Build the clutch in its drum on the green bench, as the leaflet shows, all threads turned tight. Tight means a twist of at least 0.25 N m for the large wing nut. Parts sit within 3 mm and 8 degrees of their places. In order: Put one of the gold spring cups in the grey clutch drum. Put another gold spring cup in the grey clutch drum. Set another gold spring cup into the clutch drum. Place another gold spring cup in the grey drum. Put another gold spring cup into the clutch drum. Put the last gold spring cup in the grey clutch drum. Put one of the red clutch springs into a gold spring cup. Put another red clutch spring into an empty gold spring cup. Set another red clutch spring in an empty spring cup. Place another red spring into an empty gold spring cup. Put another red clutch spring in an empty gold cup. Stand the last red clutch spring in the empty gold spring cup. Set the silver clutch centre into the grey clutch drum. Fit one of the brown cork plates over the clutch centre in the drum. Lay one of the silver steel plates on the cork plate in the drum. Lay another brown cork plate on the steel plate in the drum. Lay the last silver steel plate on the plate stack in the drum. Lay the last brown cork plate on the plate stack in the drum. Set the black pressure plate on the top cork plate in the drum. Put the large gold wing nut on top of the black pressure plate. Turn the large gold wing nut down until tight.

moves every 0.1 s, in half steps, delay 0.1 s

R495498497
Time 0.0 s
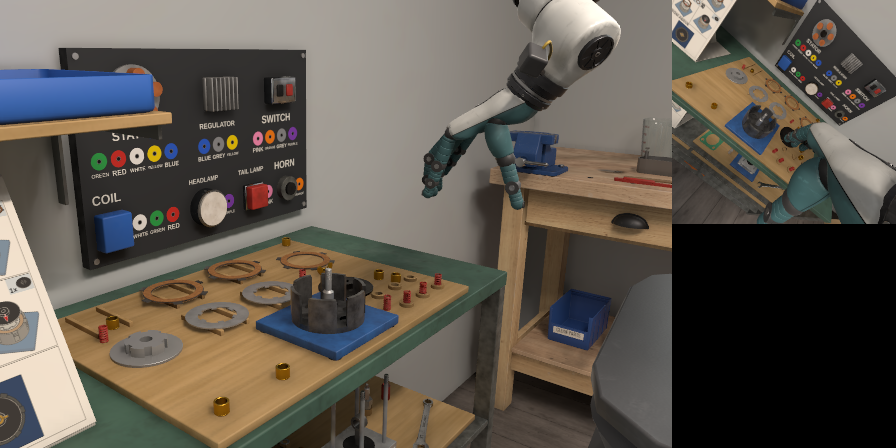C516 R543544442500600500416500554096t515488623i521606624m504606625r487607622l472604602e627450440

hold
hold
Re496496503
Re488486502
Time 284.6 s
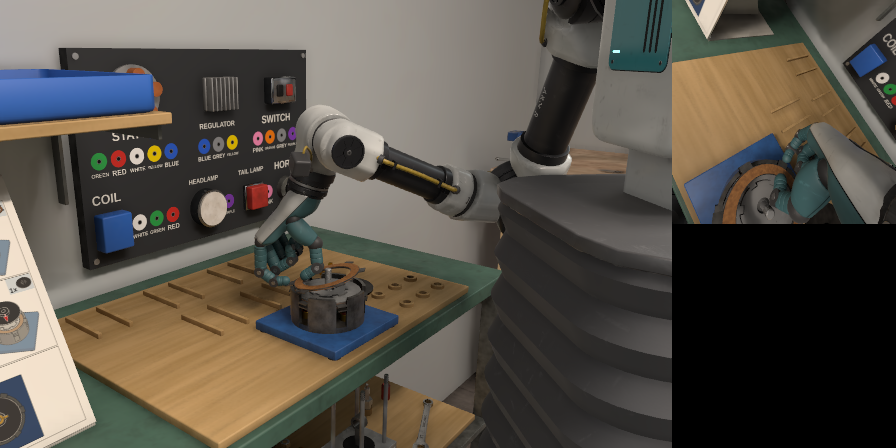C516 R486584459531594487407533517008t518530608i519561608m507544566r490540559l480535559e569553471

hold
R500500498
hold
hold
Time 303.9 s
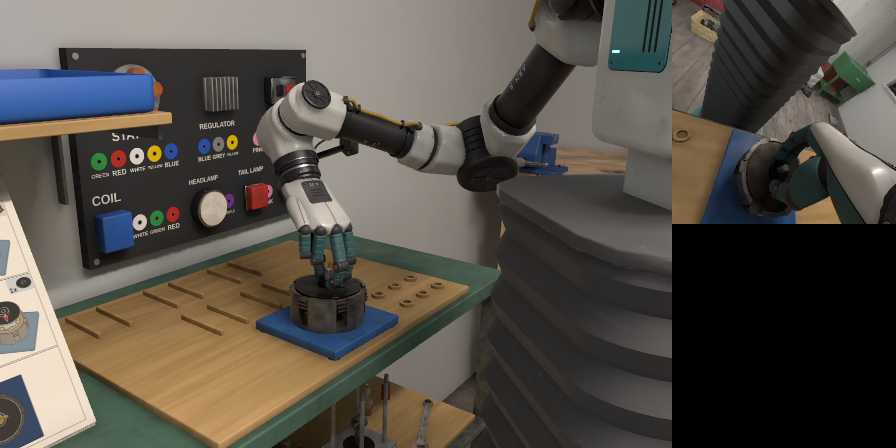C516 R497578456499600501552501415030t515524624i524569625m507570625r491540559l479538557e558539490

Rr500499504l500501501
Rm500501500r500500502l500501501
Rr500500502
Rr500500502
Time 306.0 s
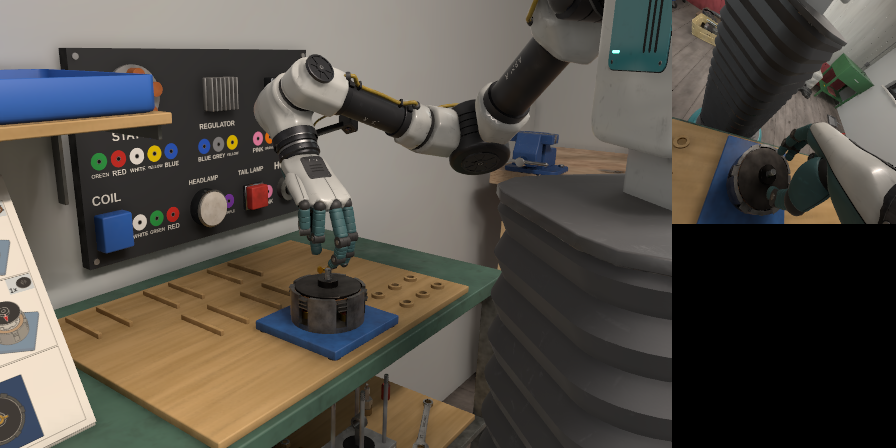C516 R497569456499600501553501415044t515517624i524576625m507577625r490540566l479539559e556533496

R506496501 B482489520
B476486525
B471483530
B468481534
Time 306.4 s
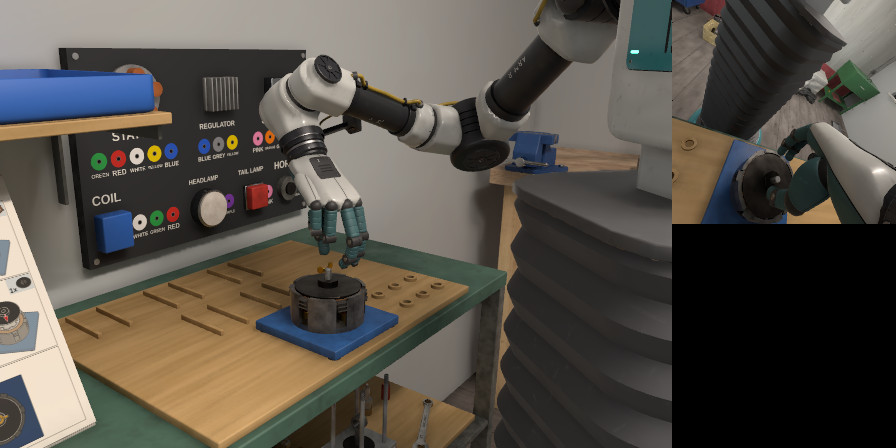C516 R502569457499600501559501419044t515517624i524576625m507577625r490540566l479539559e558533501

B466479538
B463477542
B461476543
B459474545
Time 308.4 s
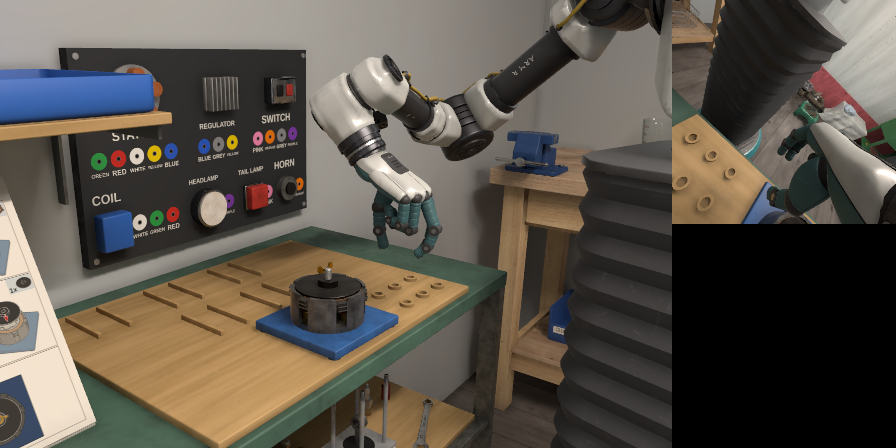C516 R524569466498600500587501452044t515517624i524576625m507577625r490540566l479539559e557533529

hold
hold
hold
hold
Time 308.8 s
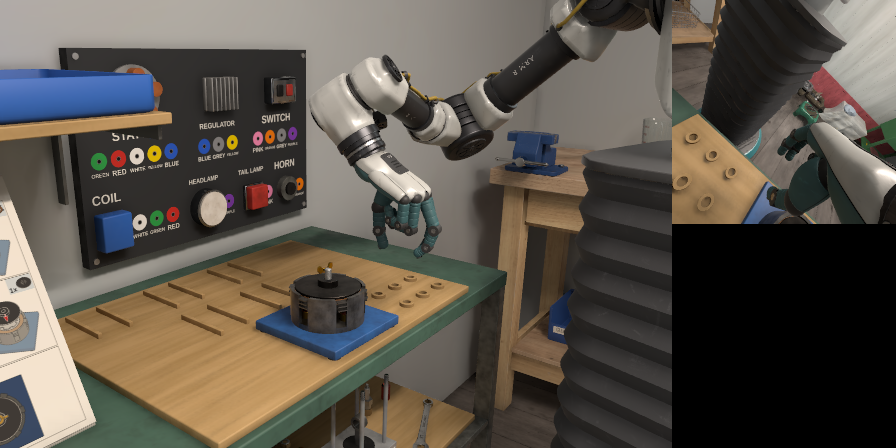C516 R524569466498600500587501451044t515517624i524576625m507577625r490540566l479539559e557533529

hold
Rt500498500i499503501m500497499
Rt500490501i498512502m499484490
Rt500480501i495522501m498472474
Rt500475499i494524498m500472457
Rt500481497i496516496m499485466
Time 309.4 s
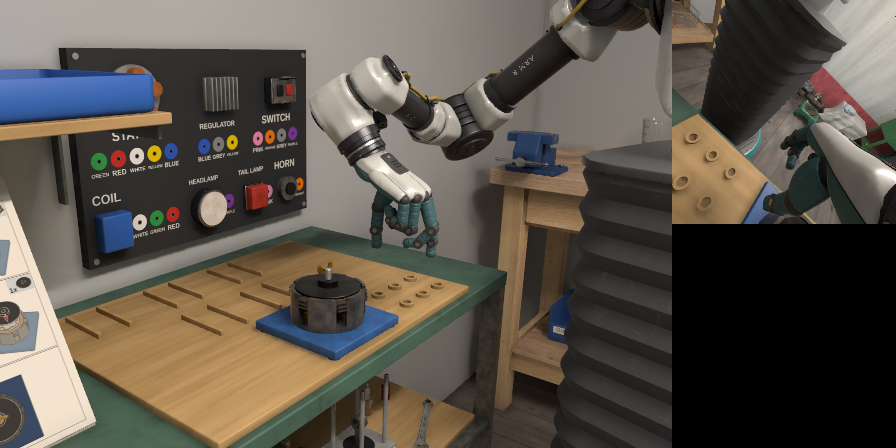C516 R524569466498600500587501452060t515497625i521597627m505548598r490540566l479539559e557533529

Rm501496478
Ri497503499m501498493
Rm501500495
Ri498503499
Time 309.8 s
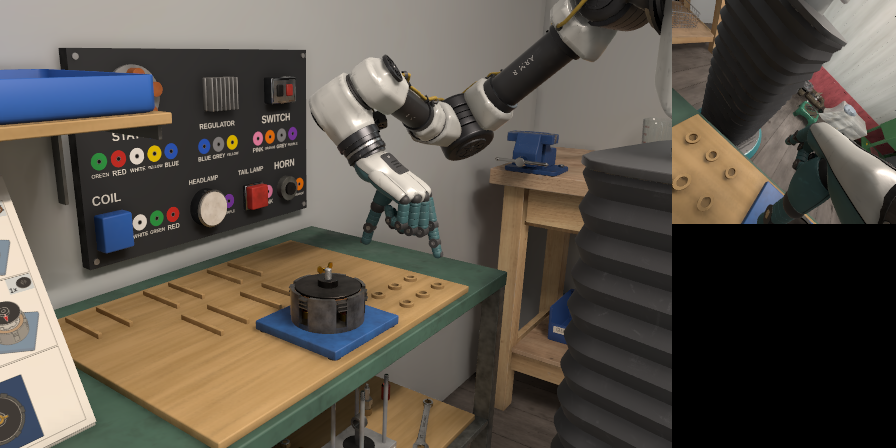C516 R524569466498600500587501451070t515488623i516604624m506543576r490540566l479539559e557533529

hold
R498500502t500513502i500494502
R485508518500502500500t500517500i500488501
R469518539500506500500t500516497i500488501
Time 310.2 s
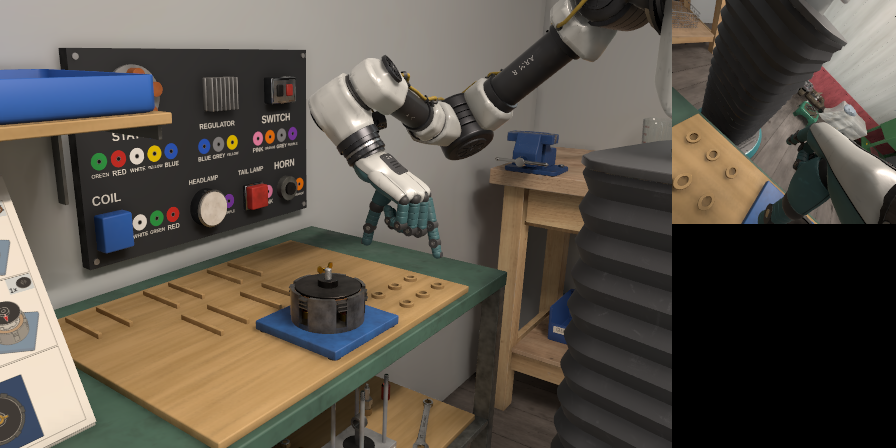C516 R523570468498600500587501451057t515499624i515598626m507544574r490540566l479539559e557532530

R456528559500508500500t500511491i500490496
R446536573500510500500t501512484i500489488
R443538577500510500500t501510487i501488483
R442538575500510500500t501511491i501490486
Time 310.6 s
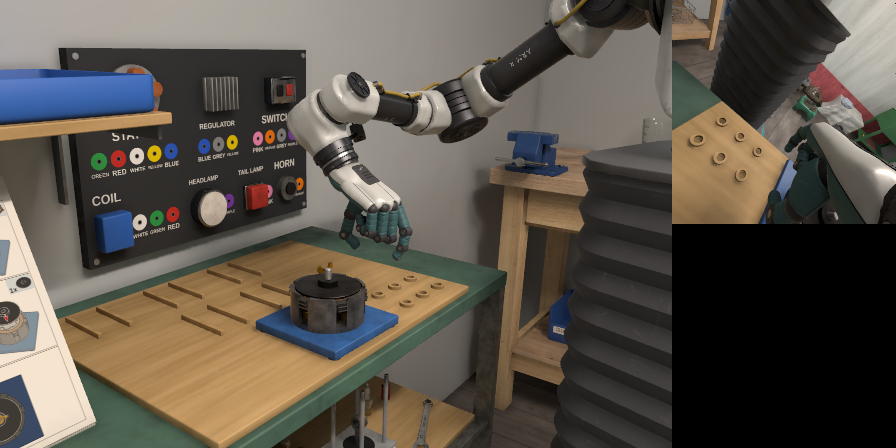C516 R512578483499600500584501445032t516515610i516581614m507544574r490540566l479539559e555525536

R442536575502510500500t501510497i501490494
R440536576502512500500t501513499i501490499
R442536575502512500500t501509500i501488500
R446536571500510500500i501495500
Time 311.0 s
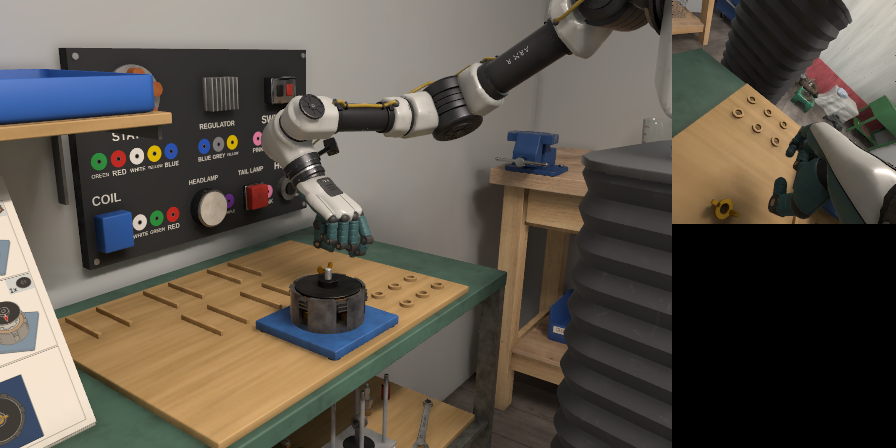C516 R499587499500600500579500438012t517529607i517568608m507544574r490540566l479539559e552526532

R458528557500506502500i501495500
R473518538502504502500t500497500
R487508518t500499500i500498500
Rt500498499i500498499
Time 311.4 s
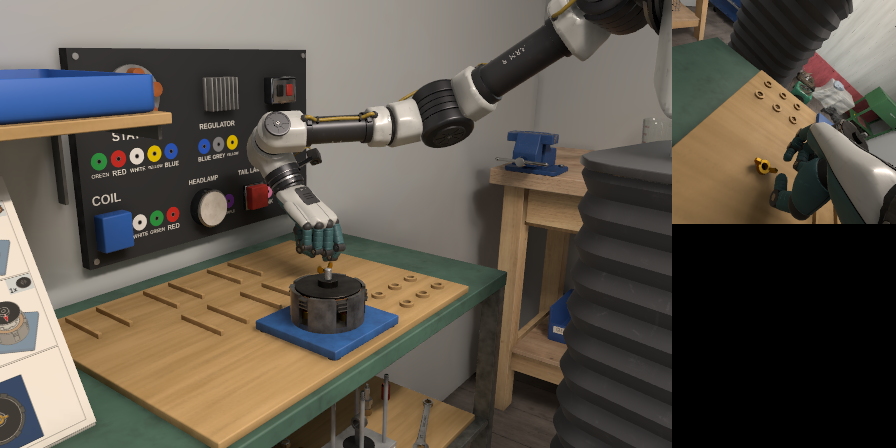C516 R491592509500600500576500435010t518529607i518563608m507544574r490540566l479539559e547527526

Rt500504498i500495498m500500498r500501499l500501499
Rt500502499i500498499m499500500r500501500l501500500
Rt500505499i500497499m500500498r500501498l500500499
Rt500500501i500503501m500500501r500500501l500500501
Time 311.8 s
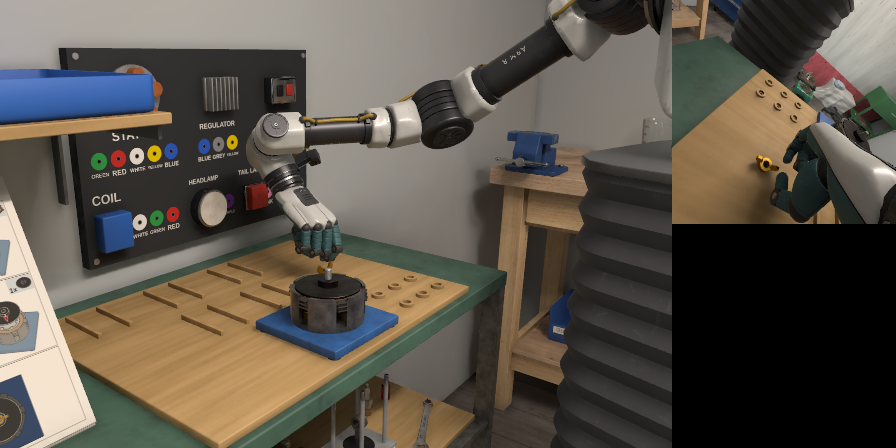C516 R491592508500600500576500435005t518532605i518560607m506544573r490541565l479539559e547527525

Rl500500501
R504494499
hold
hold
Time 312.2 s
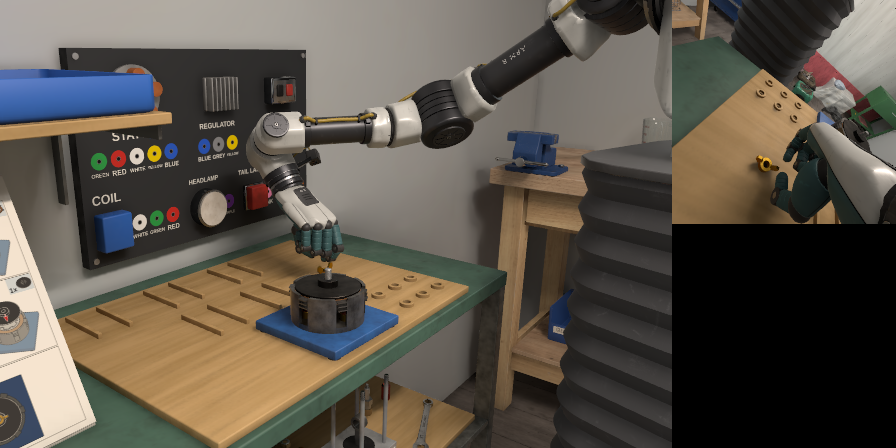C516 R491591509500600500576501435007t518531606i518563608m506544574r490540566l478539560e548527526

R504498497
R506510497500498500500
R510520497500496500500
R508524497
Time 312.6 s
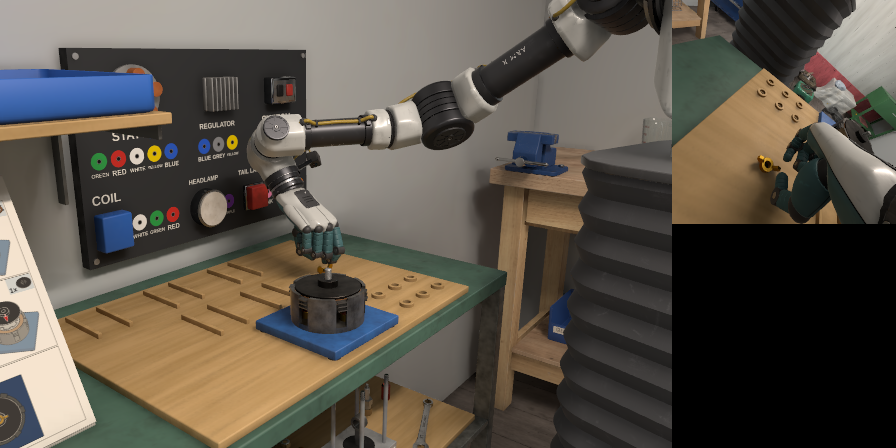C516 R492594508500600500577500436007t518531606i518563608m506544574r490540566l478539560e548528524

R504522497
R502512498500500500500
hold
hold
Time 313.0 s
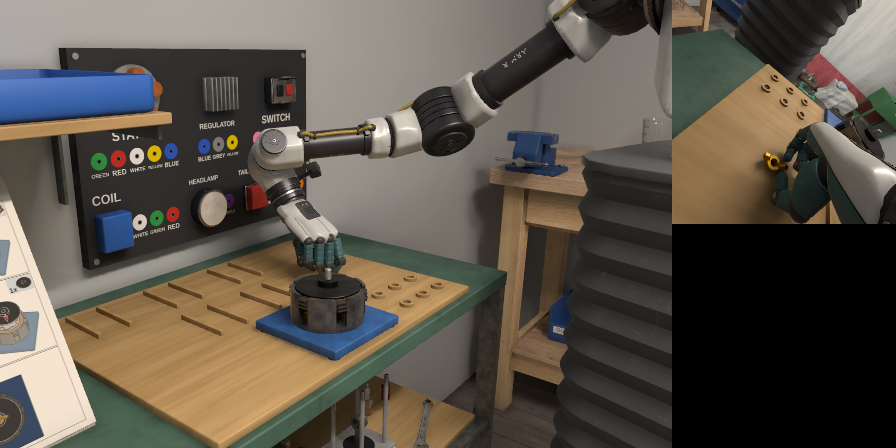C516 R492598508500600500577500437007t518531606i518563608m506544574r490540566l478539560e547530522

R504496499
hold
hold
Rt500505500i500495500
hold
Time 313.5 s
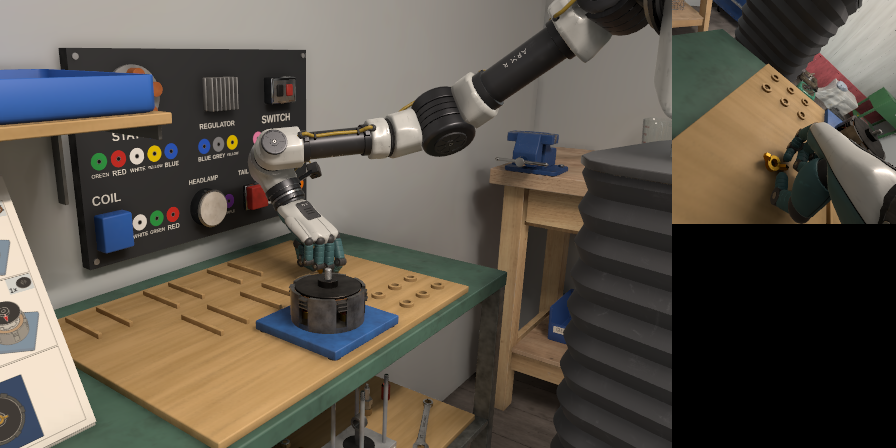C516 R492598508500600500577500437005t518532606i518562608m506544574r490540566l478539560e547530522

Ri500495500
Ri501495500
Rt500501500i501495500
Rt500498500i501495500
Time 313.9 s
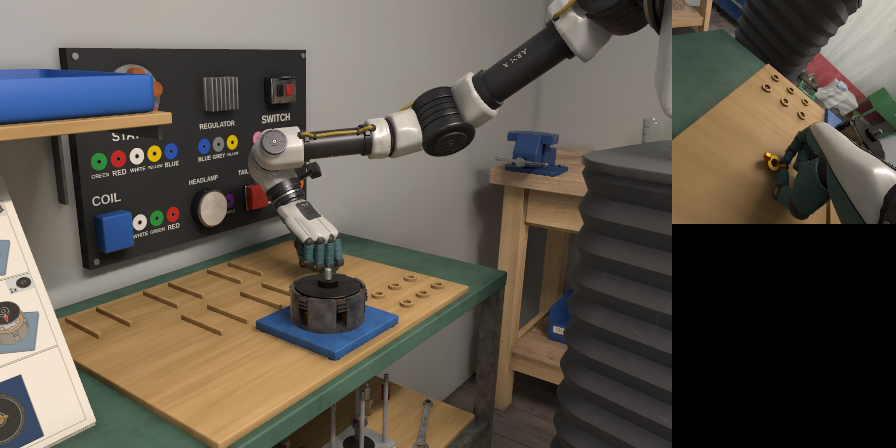C516 R492598508500600500577500437000t518536606i519555608m506544574r490540566l478539560e547530522

Ri500499500
Rt500502498i500497498m500500499r500500499l500500499
Rt501507497i501494497m500500497r500500497l501500497
Rt501509496i501493496
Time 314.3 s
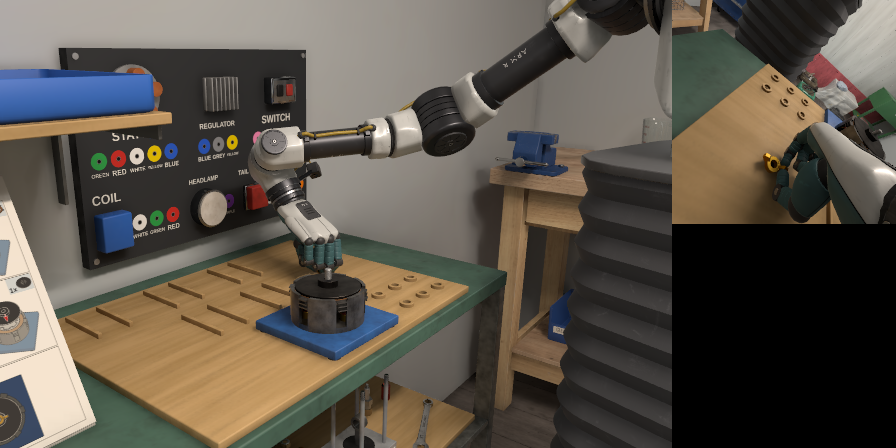C516 R492598508500600500577500437000t518537605i519552607m506544572r490540565l479539559e547530522

Rt501507497m500500497r500500497l501501497
Ri501493496m500500497r500500497l501501497
Rt501507497m500500497
Rm500500497r500500497l500500498
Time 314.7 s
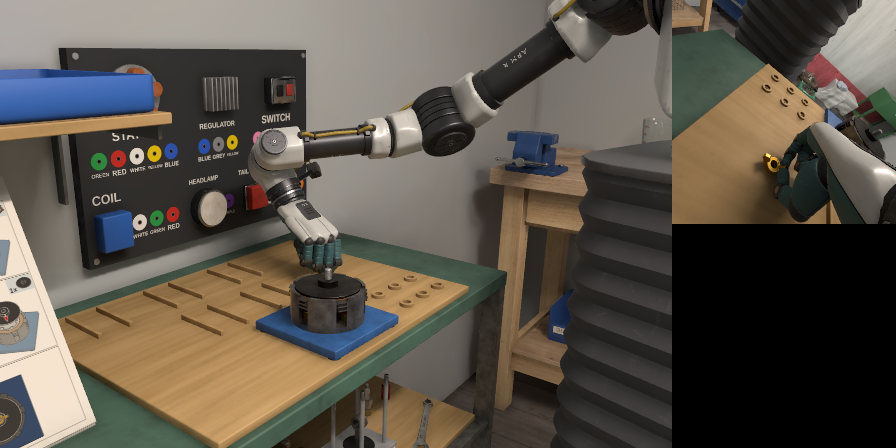C516 R492598508500600500577500437000t518537606i519552607m507544569r490540561l479540555e547530522

hold
Rm500500498l501499502
Rr500501499
hold
Rl501499501
Rr500500499l501499501
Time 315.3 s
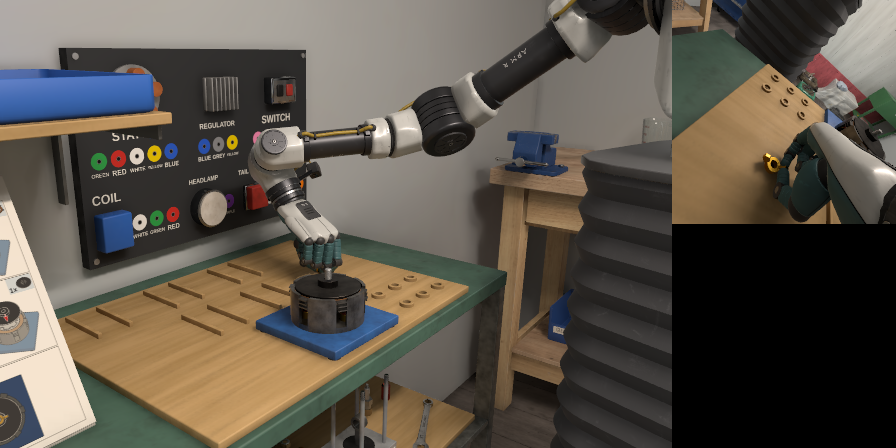C516 R492598508500600500577500437000t518537606i519552607m507544566r490541559l480538556e547530522

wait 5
R503484495
R502474490500504500500
R503468469500512500500
R504466445498520498500
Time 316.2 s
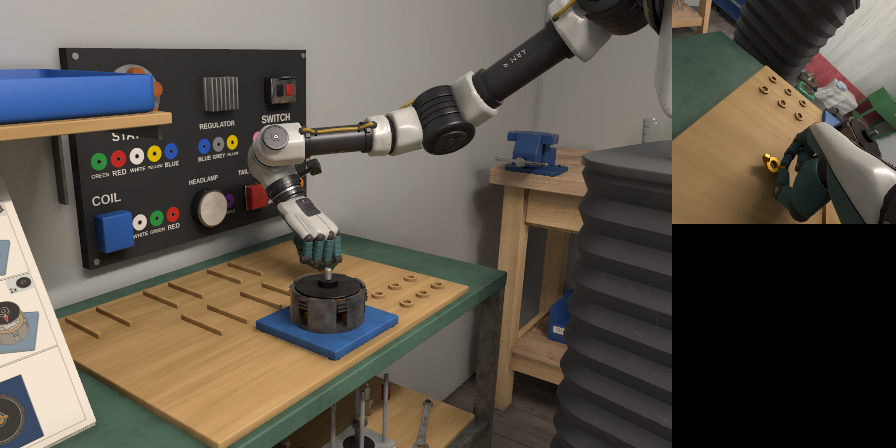C516 R492595507500600500576500435000t518537606i519552608m507544566r490541559l480538556e548529525

R502458421498528498500
R502452403498536498500
R501450397496538499500
R501448397496538499500
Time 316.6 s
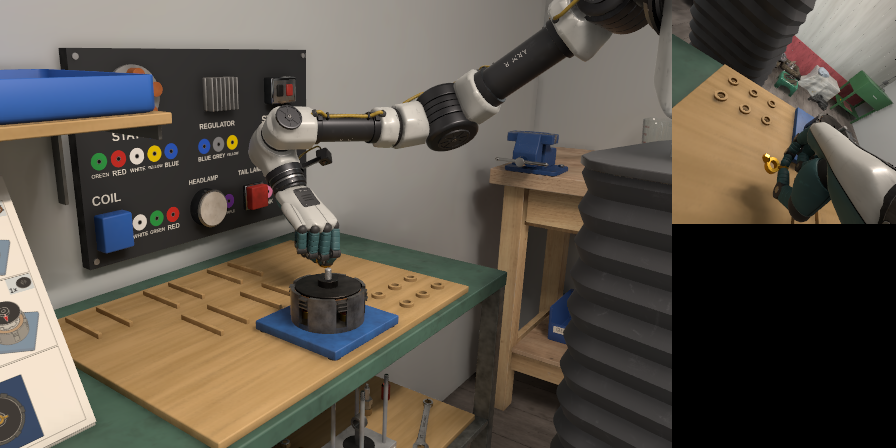C516 R493586489501600499560498420000t518537606i519552608m507544566r490541559l480538556e550529528

R502448394496538499500
R503450396496538499500
R501452401496538499500
R501456409496534499500
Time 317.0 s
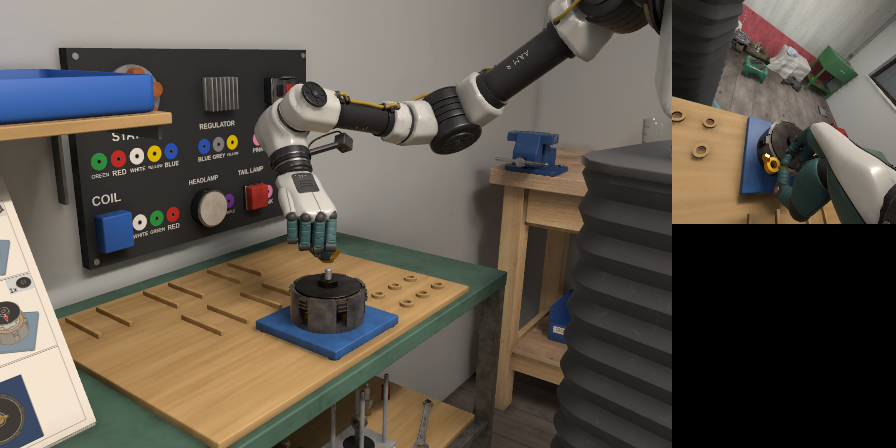C516 R493576467501600496535496407000t518537606i519552608m507544566r490541559l480538556e551532525

R500468431496524499500
R500484460498516500500
R501502482
R503514495
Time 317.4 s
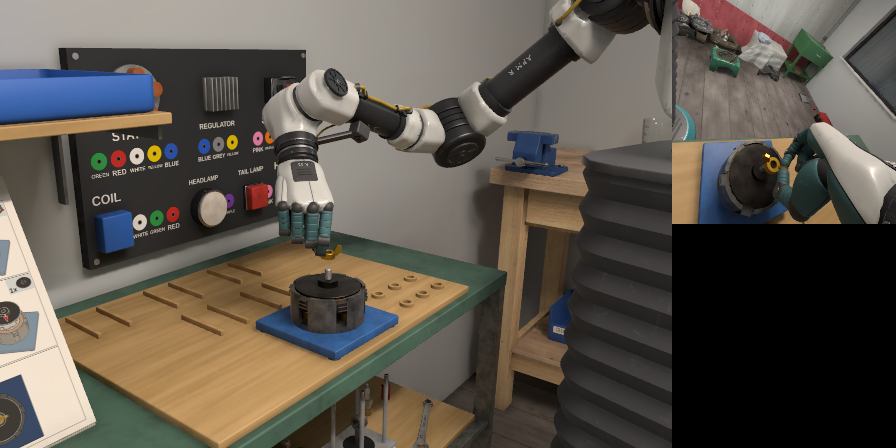C516 R493571454501600494519494402000t518537606i519552608m507544566r490541559l480538556e552536520

R504512499498500500500
hold
R502496500
hold
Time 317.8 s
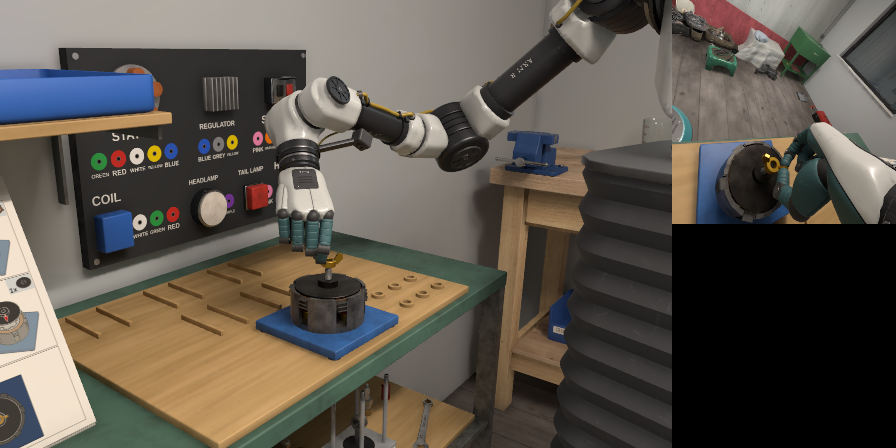C516 R493573454501600493519493402000t518537606i519552608m507544566r490541559l480538556e553536520

hold
R500498500502500498500
R500500500501500496500
R500500498501500494500
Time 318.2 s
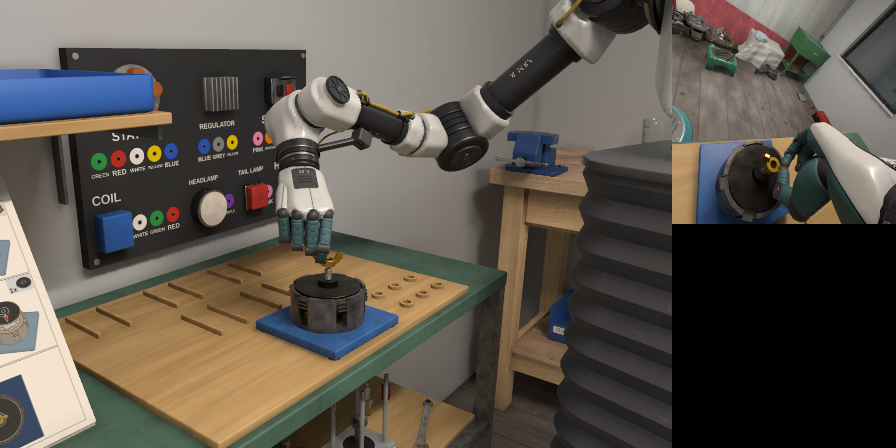C516 R493573454502600494519493402000t518537606i519552608m507544566r490541559l480538556e552536519

R502500500
R502500500500500498500
R502498500
hold
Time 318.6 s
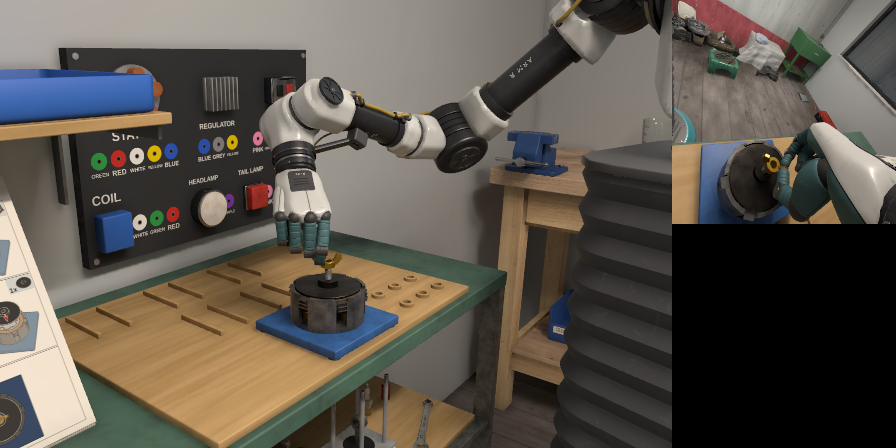C516 R493574454505600494519493402000t518537606i519552608m507544566r490541559l480538556e552537518

hold
R502496498500498498500
hold
hold
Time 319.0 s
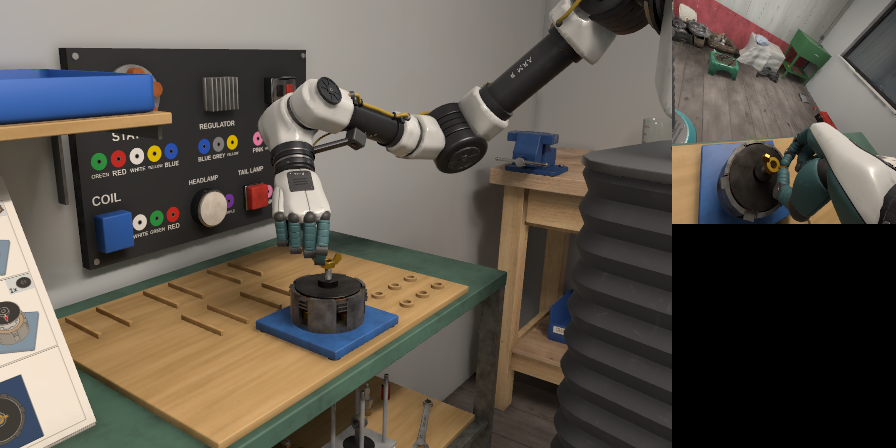C516 R493574454506600493520492402000t518537606i519552608m507544566r490541559l480538556e551537517

hold
hold
R504502499500502500500
R504506501
R504506501
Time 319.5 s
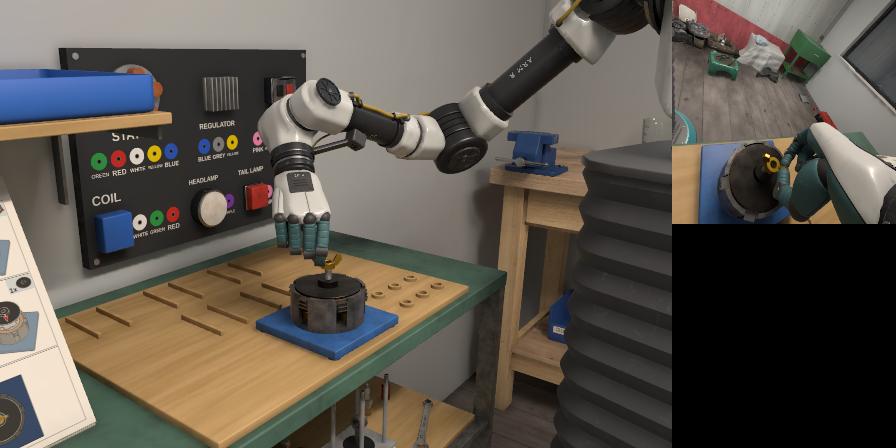C516 R493575454506600493519492402000t518537606i519552608m507544566r490541559l480538556e552537518

R502506500
R502508498
R502506498
R502502498
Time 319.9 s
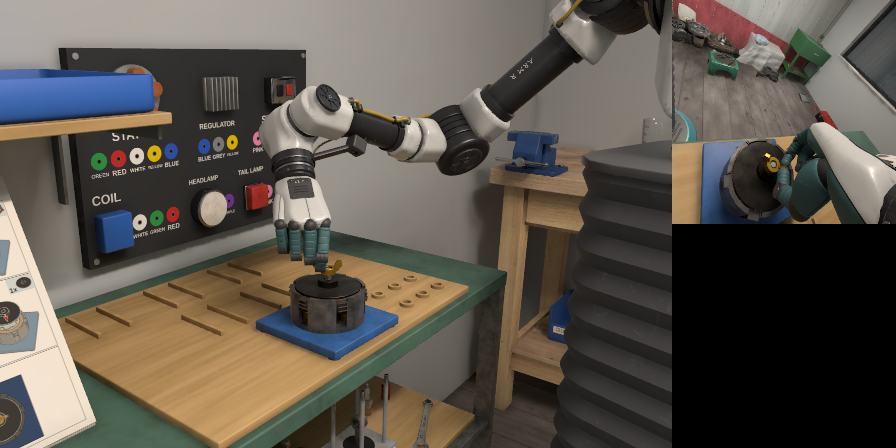C516 R493577454506600493519492402000t518537606i519552608m507544566r490541559l480538556e552538517

hold
R502498500
hold
Rt501505498i501495497l500499501
Rt500502499i500498499l500500501
Rt500499500i500501500l500501500
Rt500496500i500503500l500501500
Rt500494500i499505500
Rt500490502i499513500m500499503r500500502l500500501
Rt500496501i499510500m500500503r500498503l500500502
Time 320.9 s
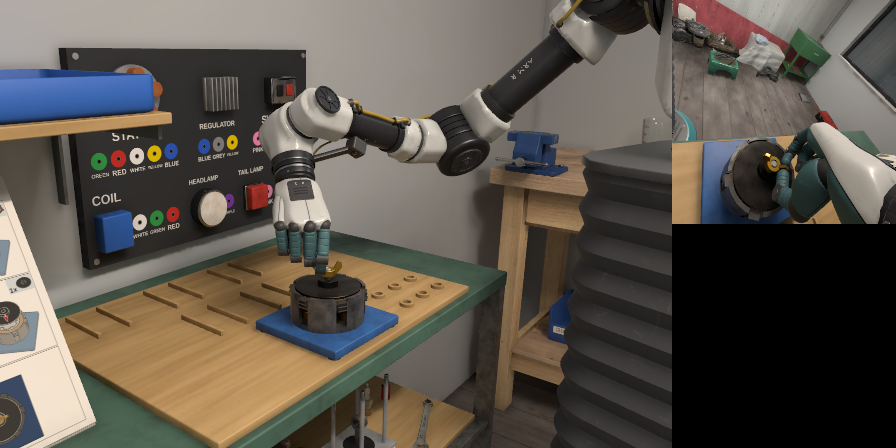C516 R493577455506600493519492402003t518532606i519557608m507544566r490541559l479538557e552538517

Ri499506500m500500506r500499506
Rm500500505
Rm500500504l500501501
Rr500500502
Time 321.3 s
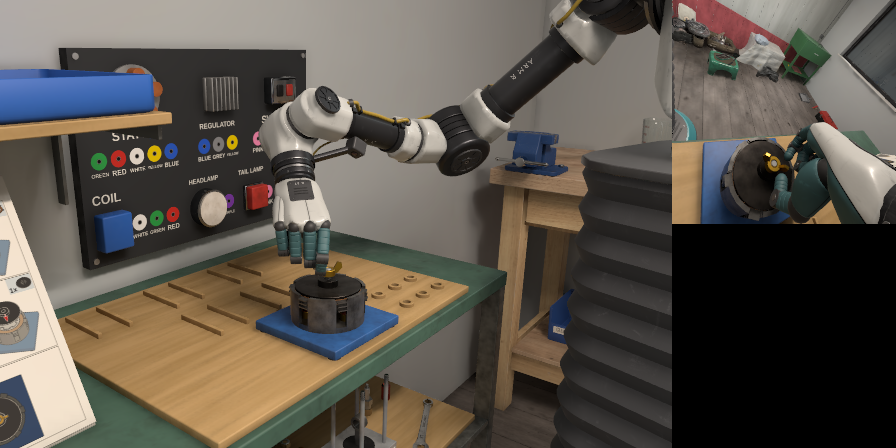C516 R493577454506600493519492402009t518529607i517565608m507543573r490540565l479538559e552538517

Rm499500501r500500501
hold
R502494498m500500501
R502482498
R502470500
R502476500
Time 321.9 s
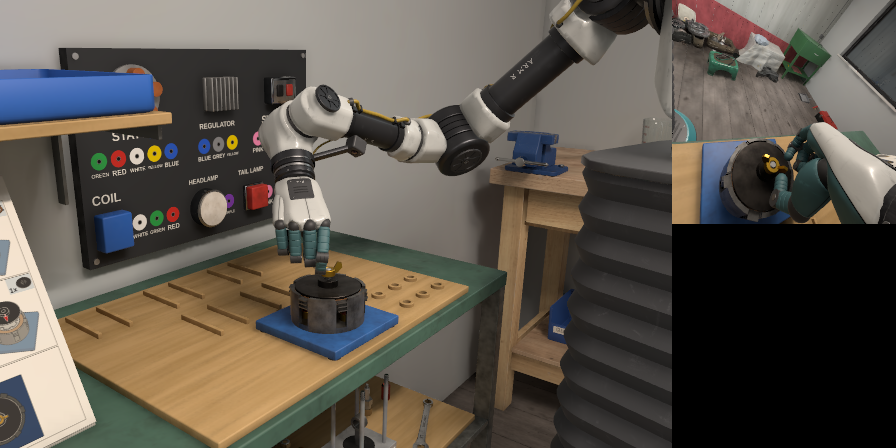C516 R493575454506600493519492402009t518529607i517565608m506543574r490540566l478539559e552537518

hold
hold
hold
hold
R502484500t499494500i499506500
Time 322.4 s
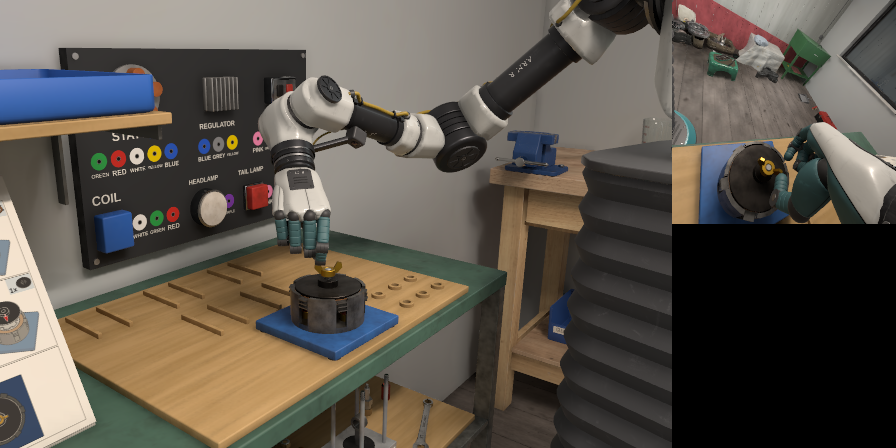C516 R493573454506600493519492402009t518529607i517565608m506543574r490540566l478539559e551536518

R504472501t498485504i498517505
R505474505502500502500t498481512i498524516
R505484509503500504500t499479516i499520516
R506490513505500503500t500485512i500510509
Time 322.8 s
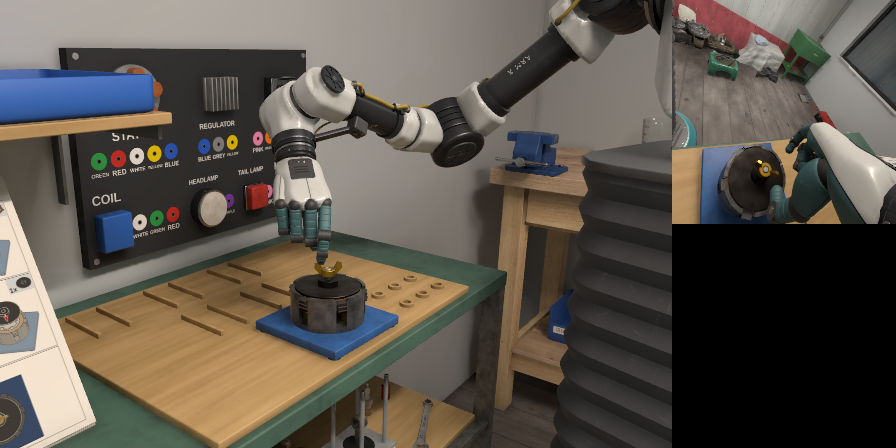C516 R493569456505600494519494402042t516509619i515590623m506543574r490540566l478539559e551534521

R507494517505500503500
R507496519505500503500
R507498519505500505500
R507498519505500505500t499500500
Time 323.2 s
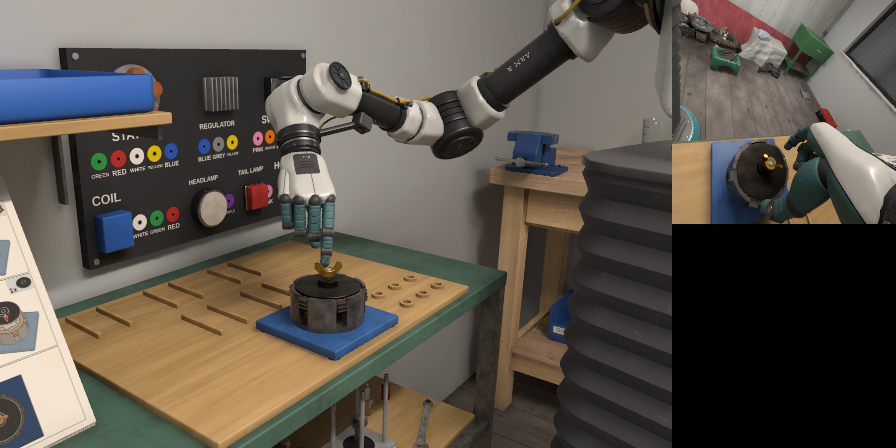C516 R494569460502600498519498402051t516501624i515592625m506543574r490540566l478539559e552531526

R507496517505500503500
R505496509504500501500
hold
hold
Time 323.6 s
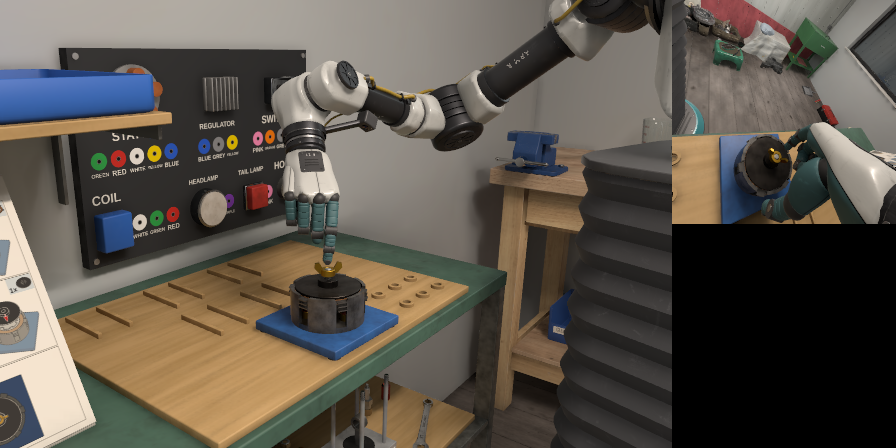C516 R495569463500600501519501402051t515502624i515592625m506543574r490540566l478539559e552529529

hold
hold
R500498500
hold
hold
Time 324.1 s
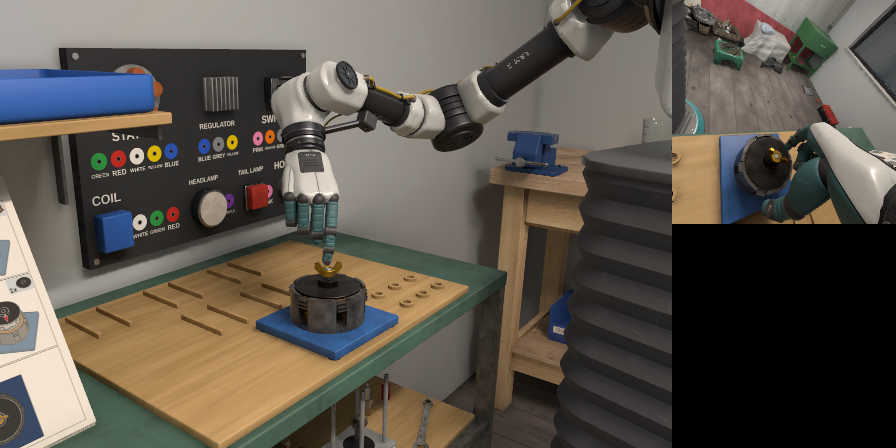C516 R494569463500600501519501402051t515502624i515592625m506543574r490540566l478539559e552529529

hold
R502506498
R502512498
R502514498
R500512498
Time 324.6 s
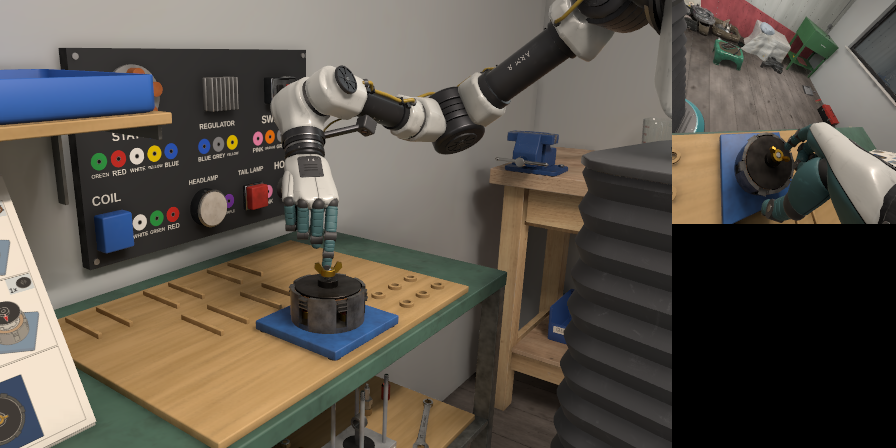C516 R494571463500600501519500402051t515502624i515592625m506543574r490540566l478539559e553531528

R492506503
R485500508
R484496513
R489496518
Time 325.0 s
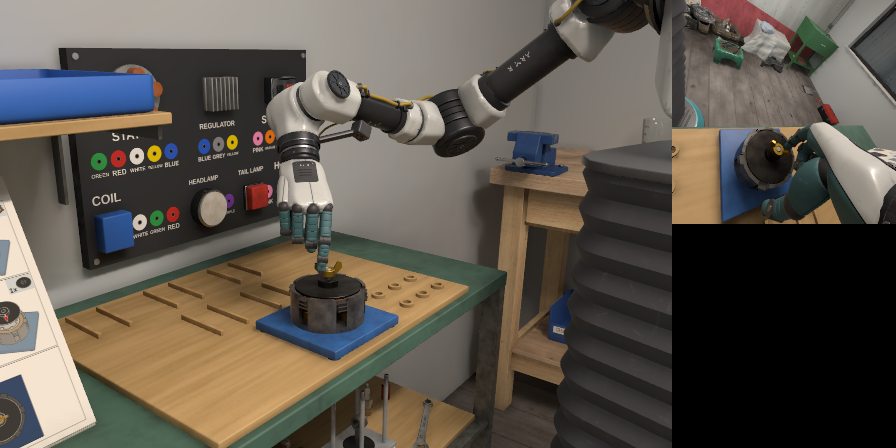C516 R491573464500600500519500402051t515502624i515592625m506543574r490540566l478539559e552531527

R495496521
R500498524
R508498525i499496501
R514498524i500494501
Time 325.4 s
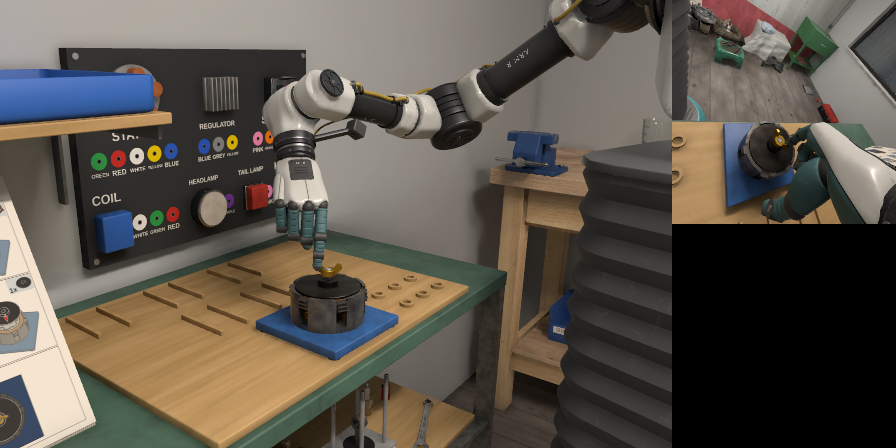C516 R491573469500600500519500402053t515502624i515597625m506543574r490540566l478539559e552527531

R521498517i500492501
R528498510500500500500i502491501
R531498502i502493501
R531496493i502495501
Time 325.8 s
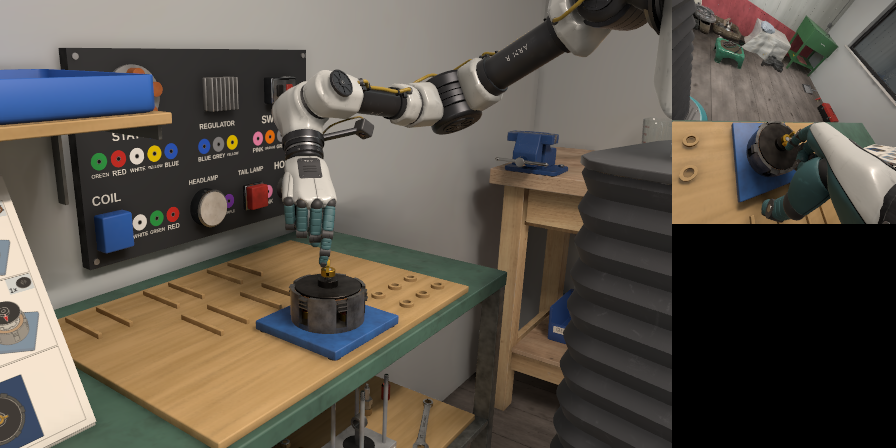C516 R495573471500600500518500402050t515502624i514590625m506543574r490540566l478539559e554521538

R526496486i502498501
R521498479i502501500
R514498474i502503500
R506498473i502505500
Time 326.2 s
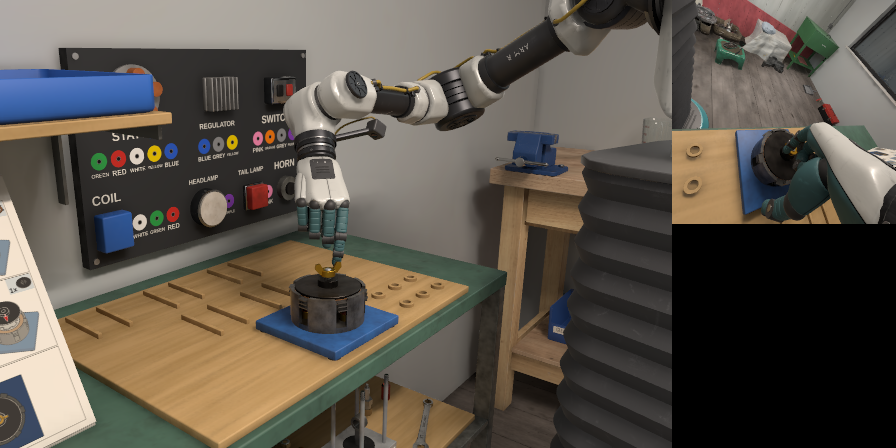C516 R499573468500600500518500402047t515502624i515585626m506543574r490540566l478539559e555523538

R498498472i502507500
R490498473i501509499
R483498478i500511499
R478498485i499510498
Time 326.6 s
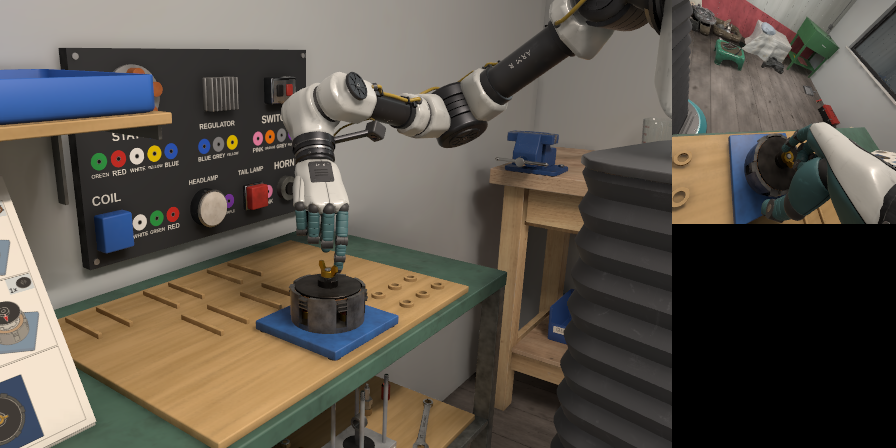C516 R497573464500600500519500402050t515501624i518589626m506543574r490540566l478539559e555530531

R476496491i498508499
R476496500i498506499
R477498507
R482498515i497499499
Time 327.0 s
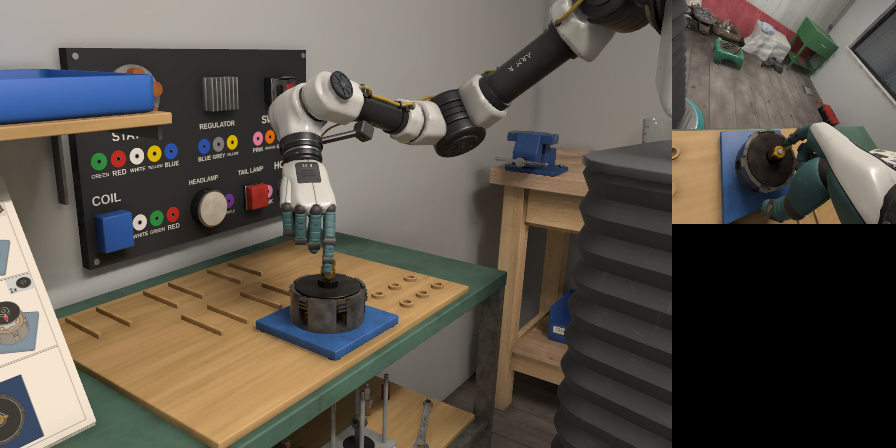C516 R492573464500600500519500402054t515502624i518599625m506543574r490540566l478539559e552531527

R489498522i497497500
R496496525i496495500
R504496524i497493501
R511496523i498492501
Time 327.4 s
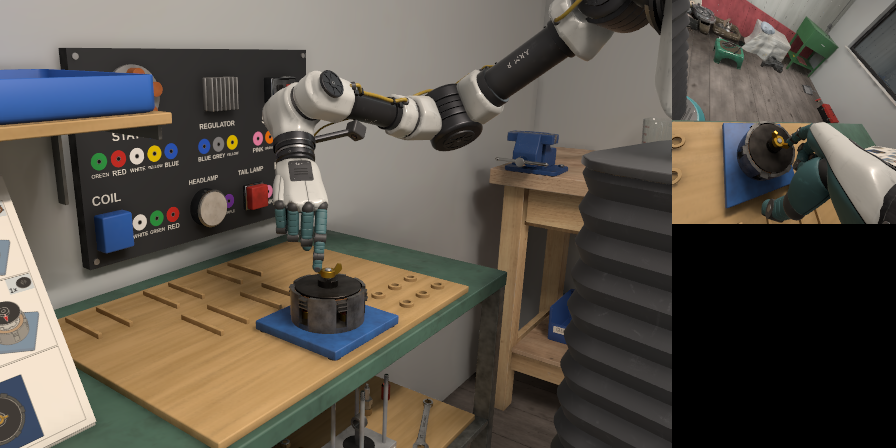C516 R491573468500600500519500402054t515502624i514599624m506543574r490540566l478539559e552528530

R519498519i500491502
R522498515i501490502
R527498506i502490502
R530498498i503491501
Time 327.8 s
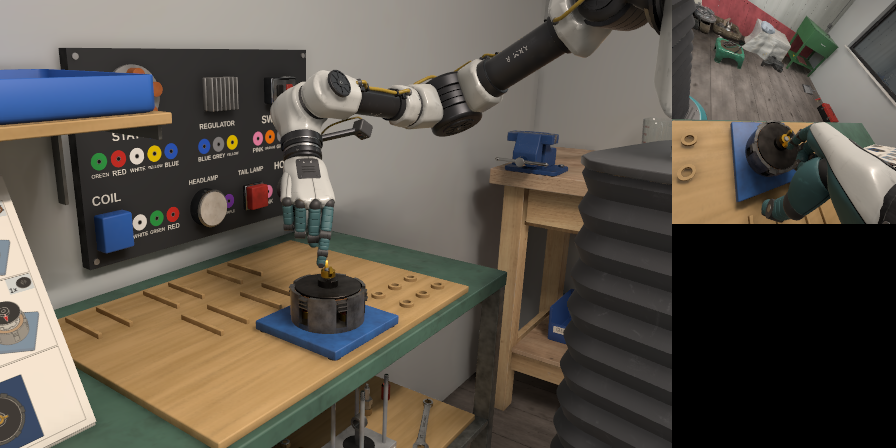C516 R494573471500600500518500402051t515502624i512592625m506543574r490540566l478539559e554522537

R529498490i503495501
R526498484i503499500
R519498477i503502500
R512498472i503504500
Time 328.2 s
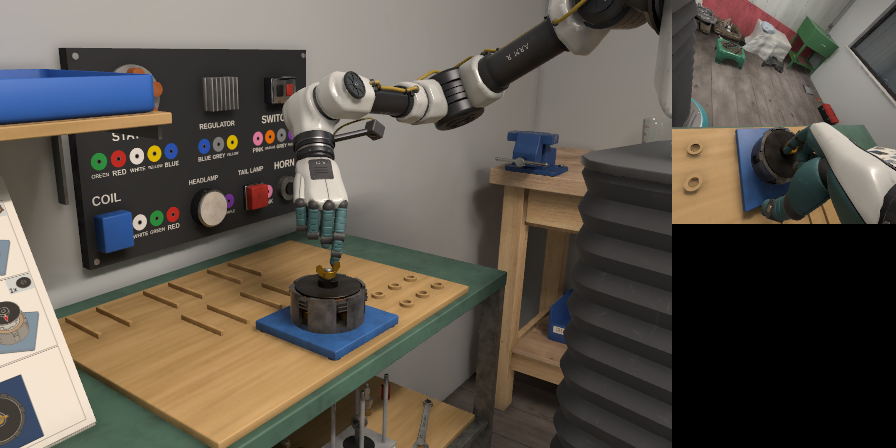C516 R498573469500600500518501402047t515502624i515584626m506543574r490540566l478539559e555522539

R504498471i502507500
R496498472i501508500
R486498476i500510499
R481496481i499510499
